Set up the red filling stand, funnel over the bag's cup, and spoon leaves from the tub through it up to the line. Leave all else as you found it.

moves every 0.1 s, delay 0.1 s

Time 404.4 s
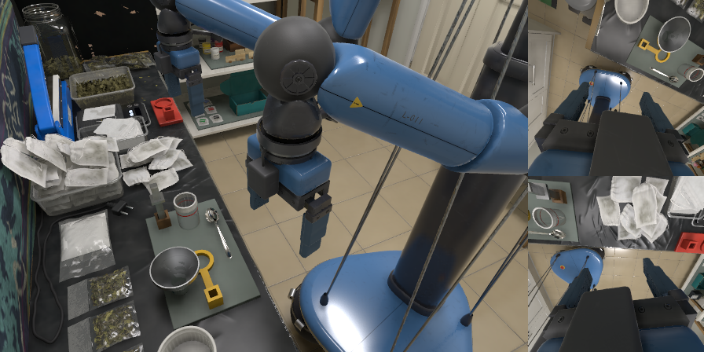C541 R457600424500600500438500579094e534563419 L507591328500600500438500579094e583557331

hold
B500498499
B500494497
B500489495
B500483492
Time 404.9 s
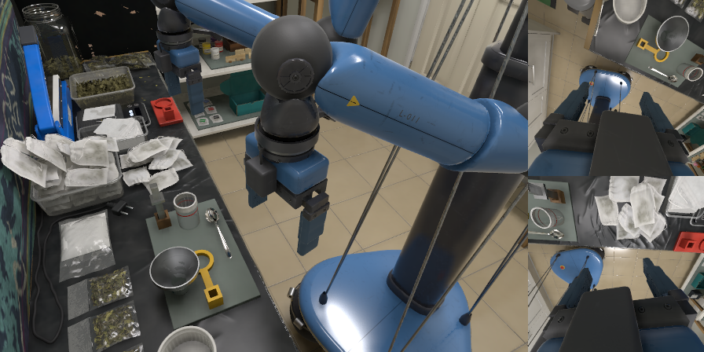C541 R456600426500600500439500579094e533563420 L506591329500600500439500579094e582557332

B500477489
B500471486
B500466484
B500462482
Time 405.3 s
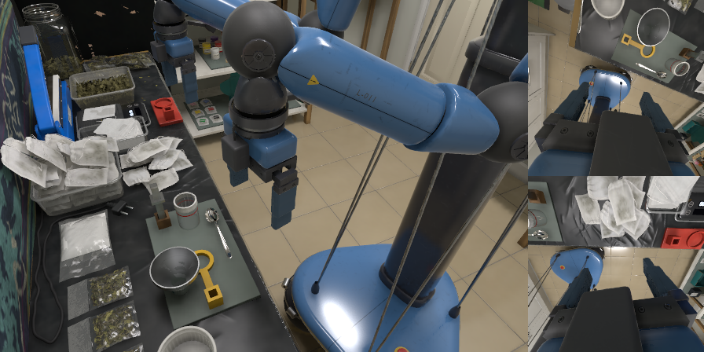C541 R451600440500600500441500581094e528563430 L497591342500600500441500581094e575557341

B500458480
B500455478
B500452477
B500449476
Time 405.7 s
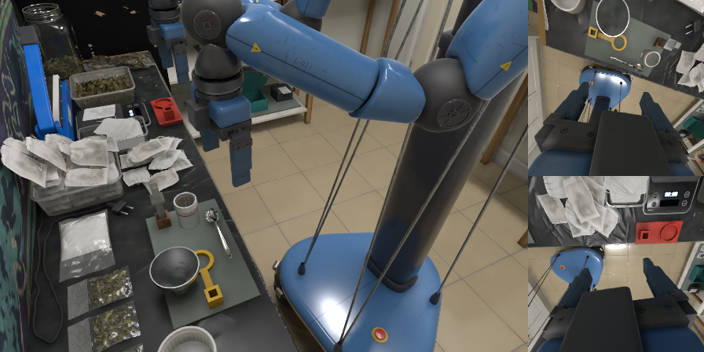C541 R443600465500600500447500585094e520563449 L483591364500600500447500585094e561557357

B500446474
R500500501 B499445473
B499444473
B499443473
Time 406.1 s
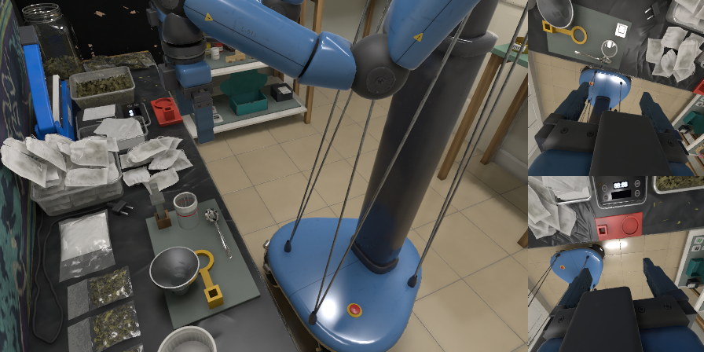C541 R435600496500600500454500589094e511563474 L467591393500600500454500589094e544557379

B500443473
B500444473
B500446474
B499448475
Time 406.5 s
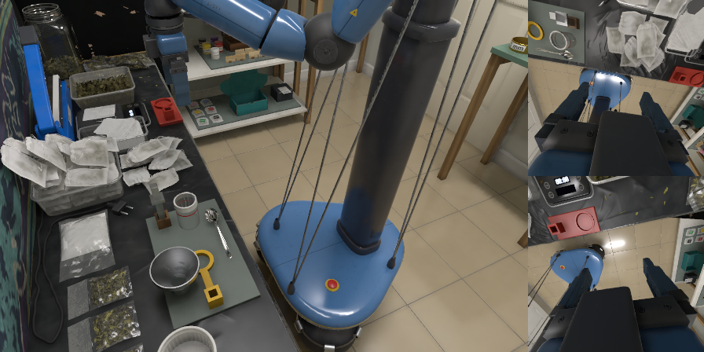C541 R430600530500600500461500592094e503563502 L453591425500600500461500592094e529557404

B499450476
B500453477
B500457479
B500461481
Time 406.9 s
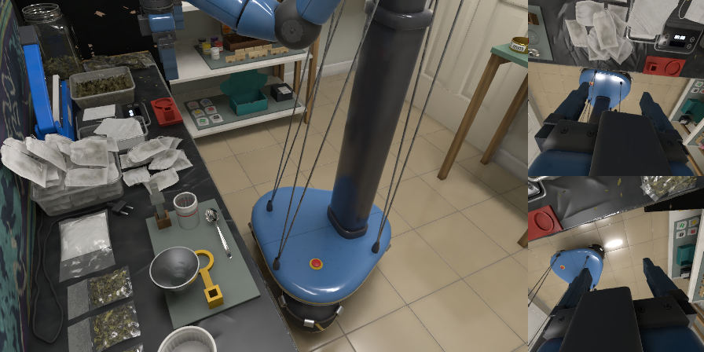C541 R428600560500600500468500595094e499563527 L443591453500600500468500595094e517557428

B500465483
B501470486
B500475488
B500480490
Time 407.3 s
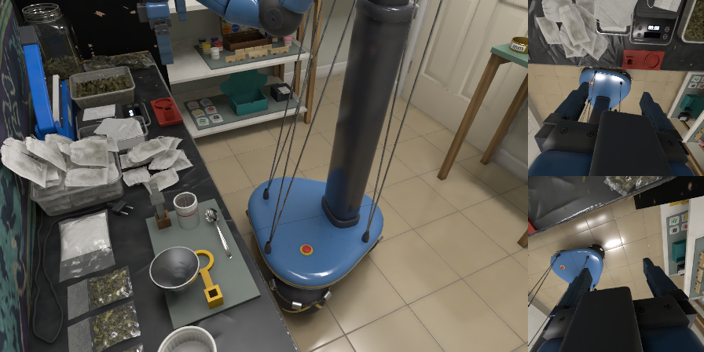C541 R427600580500600500473500596094e497563545 L437591472500600500473500596094e509557445

B500485493
B500491496
hold
hold
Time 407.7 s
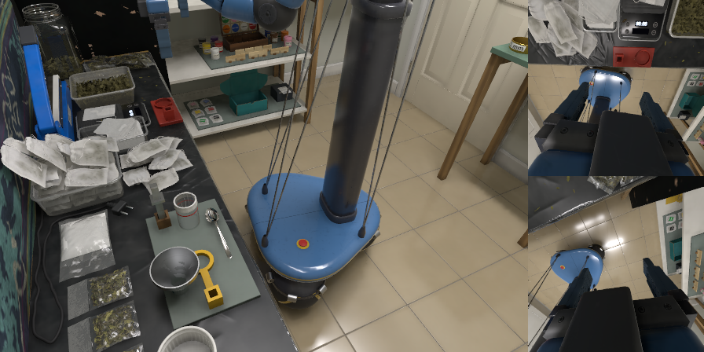C541 R428600588500600500474500597094e496563553 L435591480500600500474500597094e507557452

R501499497 L501500496
R504501491 L502501489500500501500
R508504483500501501500 L503503479499499502492
R514508472499502503500 L506505465499498503500
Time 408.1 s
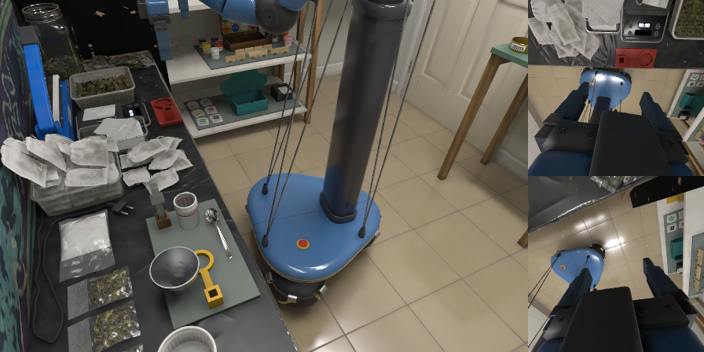C541 R429601585500600500475500597094e497564552 L436592476499600500474500597094e507557451

R519510462499503503500 L508506453498498505486
R522510456500503503500 L509507447498498505500
R522510454500503503500 L509507446498497505488
R521511456499503503500 L508507445498497505500
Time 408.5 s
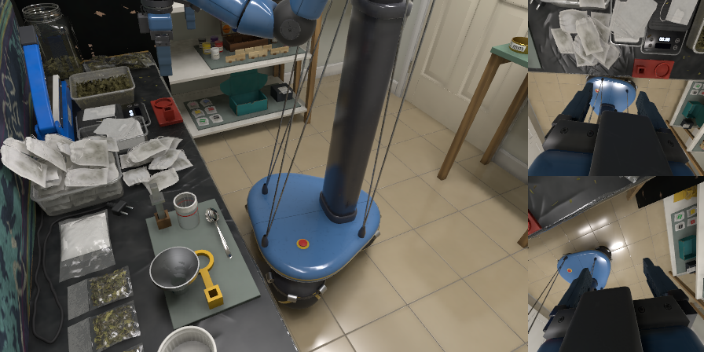C541 R437605568495600500479499598094e511566545 L439595456493600498471500596075e516562444

R519511460499503503500 L508507446498498505495
R514509470499502502500 L508507447498498505500
R509506480499501501500 L508507447497497505494
R505502490499501501500 L508507447497497505500
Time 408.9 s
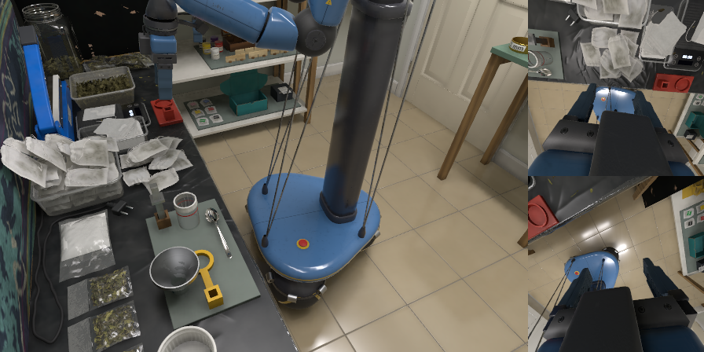C541 R444609553492600499482499598094e526566541 L443598432485599495467500595064e526564438

L508507446498498505494
R500500500 L508507446498498505500
L508507446497497505494
L509508446497497505500
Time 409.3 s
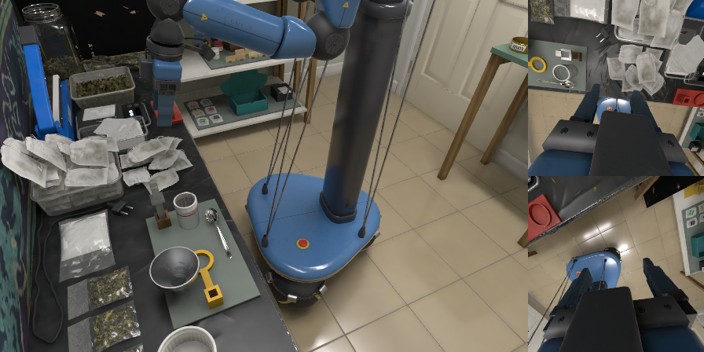C541 R445610551491600499483500599094e528565541 L446601408478597492464500593052e533565435

L508508446498497505495
L507509447498497505500
L505511450498498505500
L500516465498499503500
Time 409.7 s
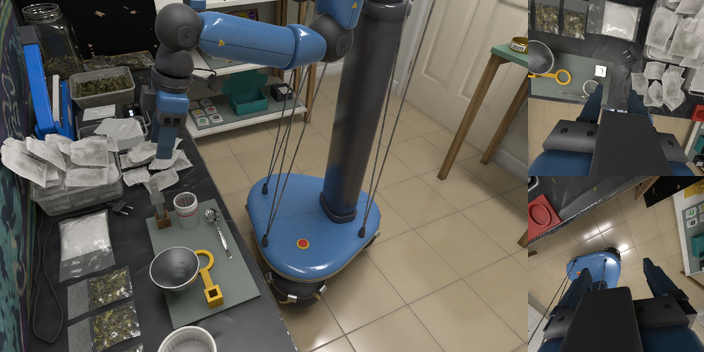C541 R445610551491600499483500599094e528565541 L450605385471595488460499592046e534565433

L496519482499499502500
L495515493
L497507498499500500500
L499502500
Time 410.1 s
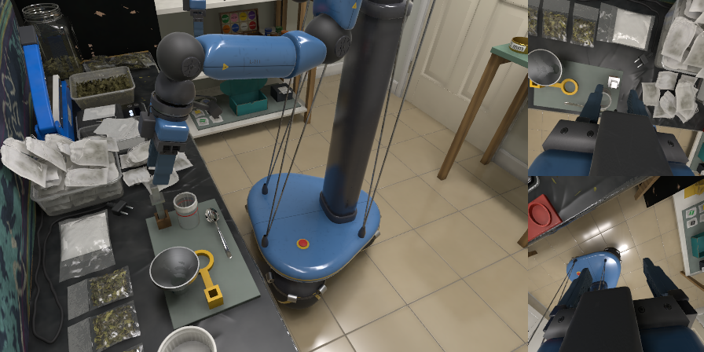C541 R445610551491600499483500599094e528565541 L449612377469594487459499591046e533565430

hold
hold
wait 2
L499499501
R500500500
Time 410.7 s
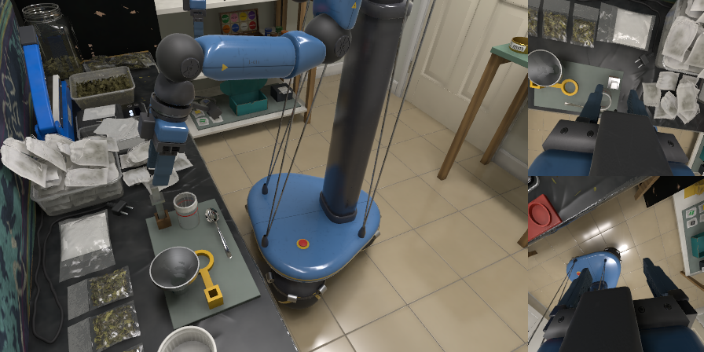C541 R445610551491600499483500599094e528565541 L449612377469594486459500591046e533565430

hold
hold
L498508497500500500486
L496516495500500500484
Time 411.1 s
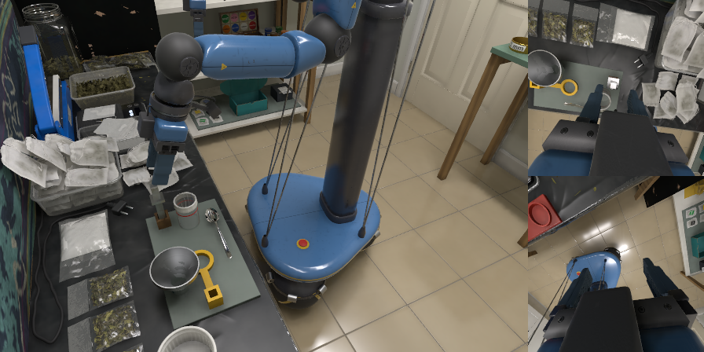C541 R445610551491600499483500599094e528565541 L448612377469594486459500591046e532565430

L495521495
L494521496
L495517497
L496510498
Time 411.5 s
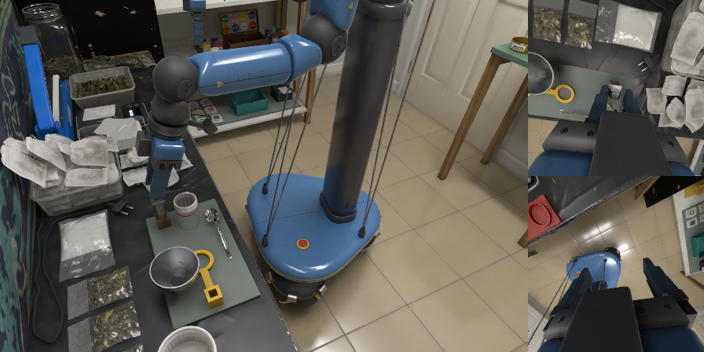C541 R445610551491600499483500599094e528565541 L446621375469594486459500591030e530565429

L498504499
L500501500
hold
L501500500500500500470
hold
L500500500
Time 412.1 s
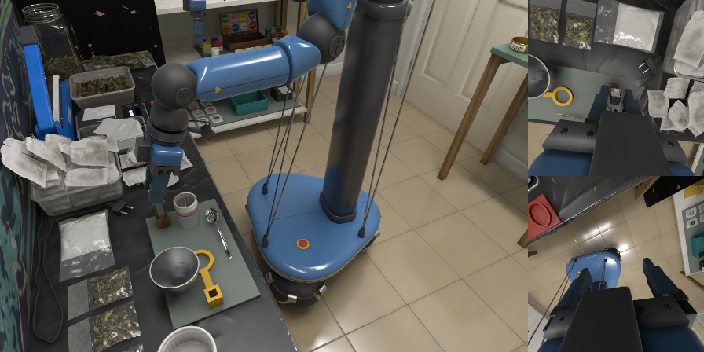C541 R445610551491600499483500599094e528565541 L445623375469594486459500591030e529564428

hold
hold
hold
hold
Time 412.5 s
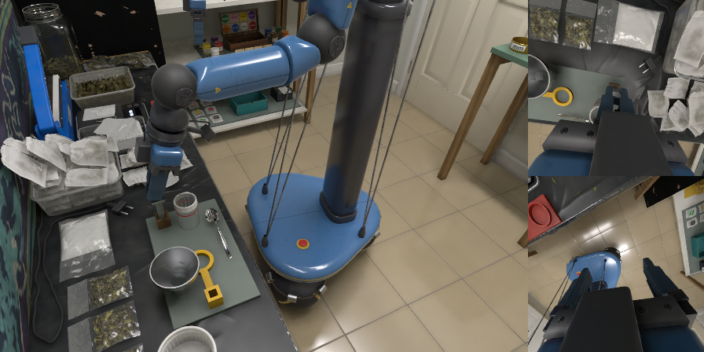C541 R445610551491600499483500599094e528565541 L445623375469594486459500591014e529564428

hold
L500491500
L500482500
L500479500
L500480500
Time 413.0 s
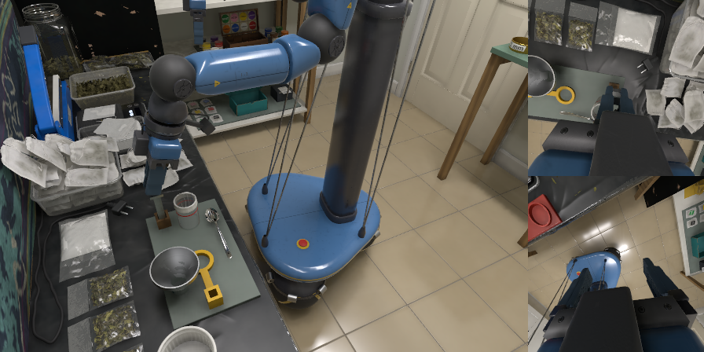C541 R445610551491600499483500599094e528565541 L445618375469594486459500591014e529564428

L500485500
L500492500
hold
hold
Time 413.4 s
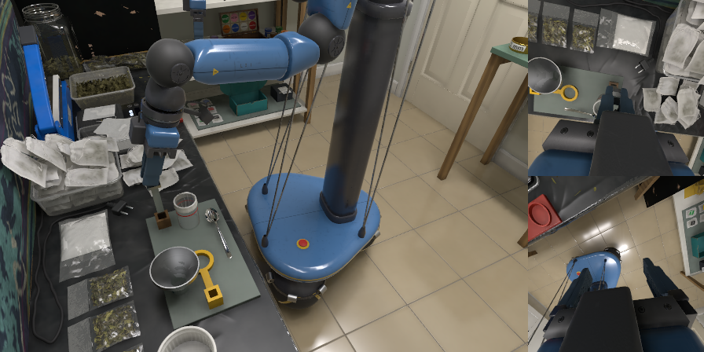C541 R445610551491600499483500599094e528565541 L445613375469594486459500591014e529564428

hold
L499494508
L498488518
L496482529
L493478538
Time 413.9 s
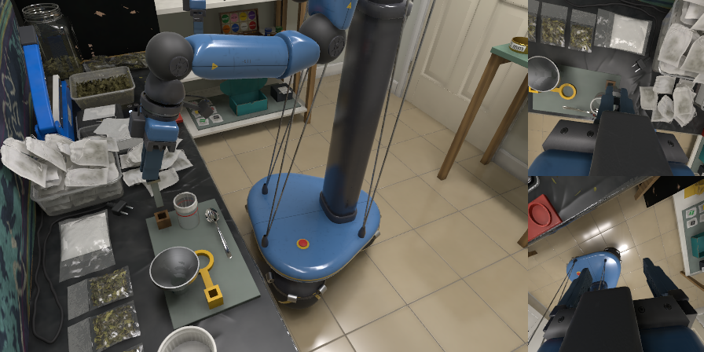C541 R445610551491600499483500599094e528565541 L445611378469594486459500591014e530565429

L492480545
L492486549
L491492551
L491496551501500500500
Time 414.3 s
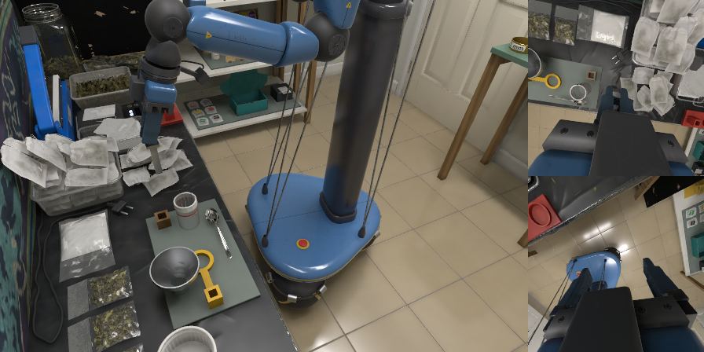C541 R445610551491600499483500599094e528565541 L441603397469594486459500591014e532565434

L491498551
L491499551
L491500551
L491499552
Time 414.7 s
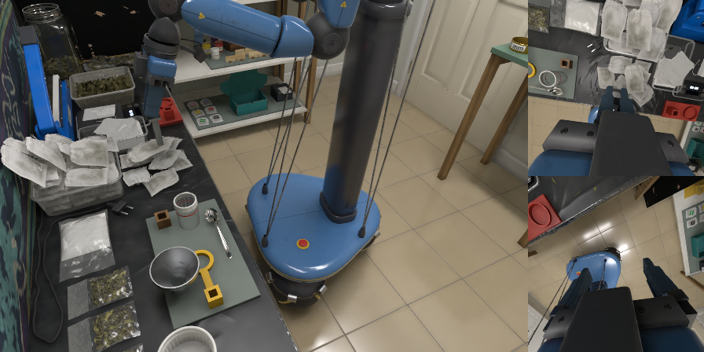C541 R445610551491600499483500599094e528565541 L438602420469594486459500591014e533565437

L491499552
L491499551
L491499551
L491499551
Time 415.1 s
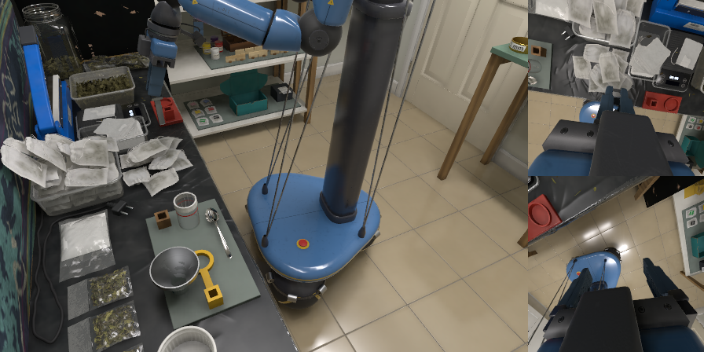C541 R445610551491600499483500599094e528565541 L434601443469594486459500591014e529565440

L491499551
L491500551
L492507547501501500500
L493515542
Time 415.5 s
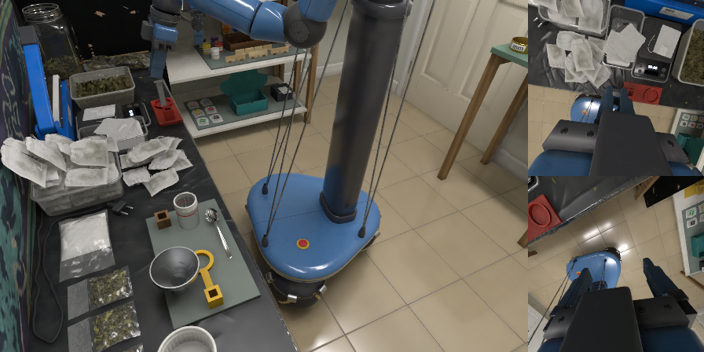C541 R445610551491600499483500599094e528565541 L430601465469594486459500591014e521563447

L496520527
L498520513501500500500
L500515504
L500507501
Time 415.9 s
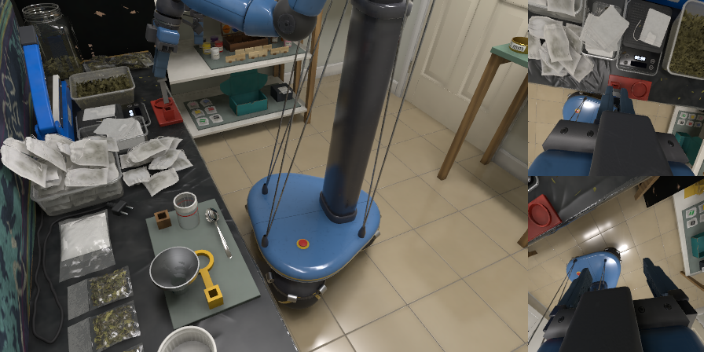C541 R445610551491600499483500599094e528565541 L428608478469594487460500591014e517561451

hold
hold
hold
L500503501
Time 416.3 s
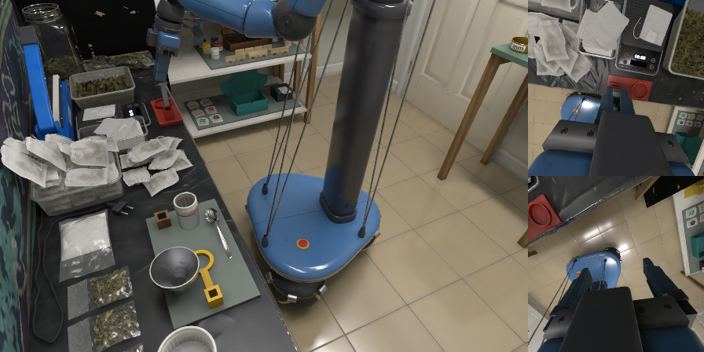C541 R445610551491600499483500599094e528565541 L427611478469594487460499591014e517561451

L500507502
L500508501
L500507500
L501510500
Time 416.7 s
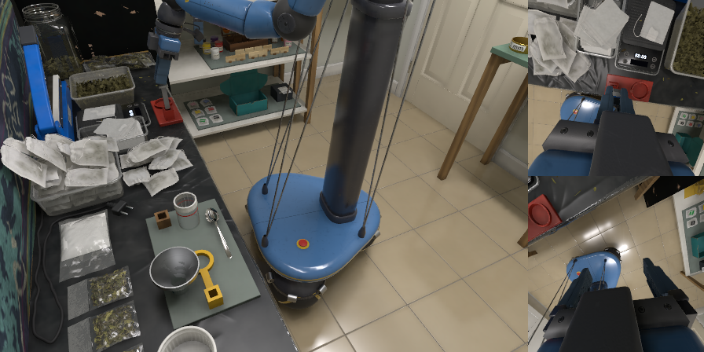C541 R445610551491600499483500599094e528565541 L427614479469594487460499591014e517561451

L500513500
L500515500
L500515500
L500511500
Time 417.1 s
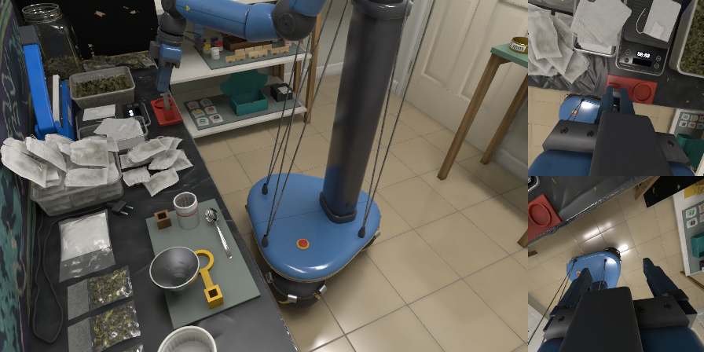C541 R445610551491600499483500599094e528565541 L427620479469594487460499591014e517561451

L500507500
hold
L500504500500501500500
L500504500
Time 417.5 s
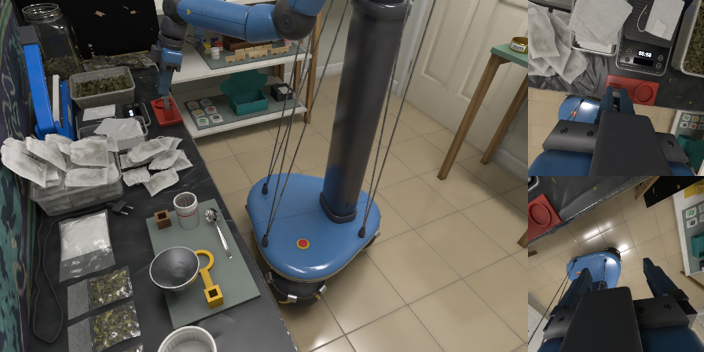C541 R445609551491600499483500599094e528565541 L427622479469594487460499591014e517561451

L500504500500500499500
hold
L500504500500500500523
L500502500
